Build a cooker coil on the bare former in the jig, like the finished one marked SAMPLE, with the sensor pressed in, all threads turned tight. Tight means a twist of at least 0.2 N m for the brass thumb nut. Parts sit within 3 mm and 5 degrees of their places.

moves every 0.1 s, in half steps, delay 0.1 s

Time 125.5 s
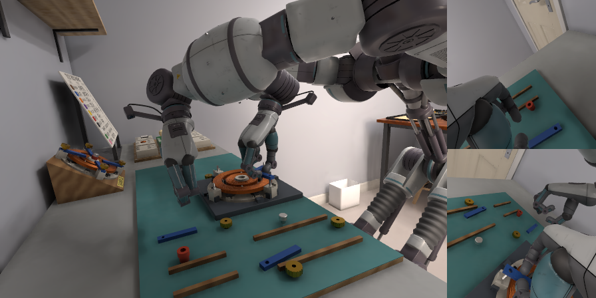C514 R522560405500600500420500440001t525542634i527571635m509556578e515483532 L477556371500600500467500595011t524464633i526420636m509446592e569478352

R500520502
R500520502
R500522500e499508494
Re499502496
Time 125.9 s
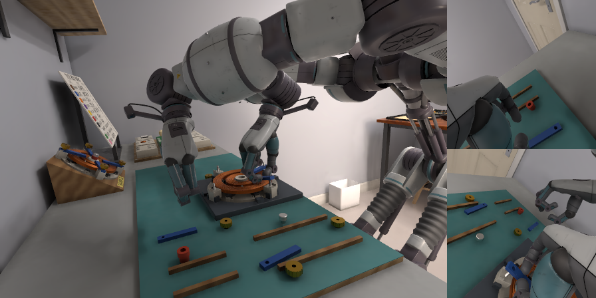C514 R522563405499600500420499440001t525542633i527571634m509556578e515485531 L477556371500600500467500595011t524464633i526420636m509446592e569478352

R500518500 L498502498
hold
hold
R500506500504500501500
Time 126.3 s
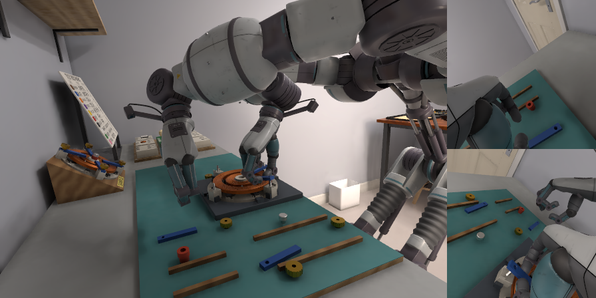C514 R522563405499600500420499440001t525542633i527571634m509556578e515484531 L477556371500600500467500595011t524464633i526420636m509446592e569478352

R500502500505498503500
R500500500507496505500
R500498500509494507500
R498498500512492508500
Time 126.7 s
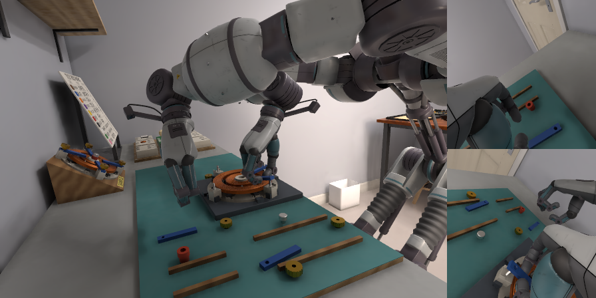C514 R522563405496600505422500438001t525542633i527571634m509556578e515483529 L477556371500600500467500595011t524464633i526420636m509446592e569478352

R496500501512492510500
R498504500512494510500
R500508500510494511500
R500512500510494509500
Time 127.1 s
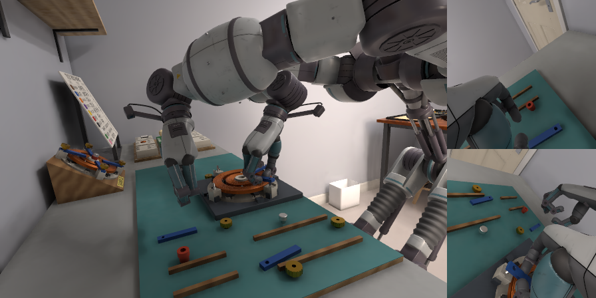C514 R522564405489599512425499434001t525542633i527571634m509556578e515480524 L477556371500600500467500595011t524464633i526420636m509446592e569478352

R500512500507494507500
R500512500
R500510500
R500512500e500498498
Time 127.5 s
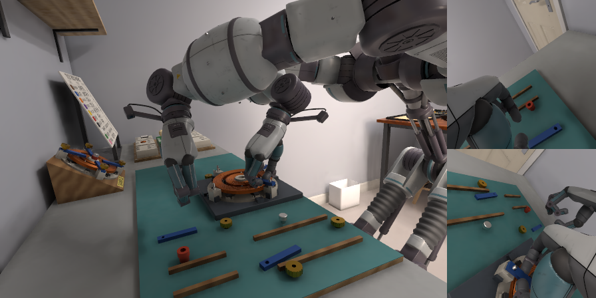C514 R522565405485598515427499432001t525542633i527571634m509556578e515480522 L477556371500600500467500595011t524464633i526420636m509446592e569478352

Re500498498
R500512500502500500500
hold
hold
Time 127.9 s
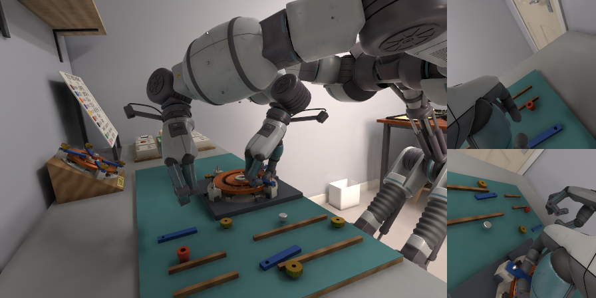C514 R522565405485598515427499432001t525542633i527571634m509556578e515479521 L477556371500600500467500595011t524464633i526420636m509446592e569478352

R500510500502504500500
R500510500500506500500
R500510500500506500500
hold
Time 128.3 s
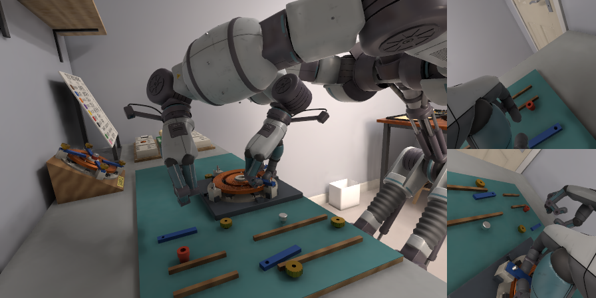C514 R522565405486598515425499434001t524542633i527570634m509556578e515479521 L477556371500600500467500595011t524464633i526420636m509446592e569478352

hold
R500510500502504500500
R500510500502506500500t501508497i501493498
hold
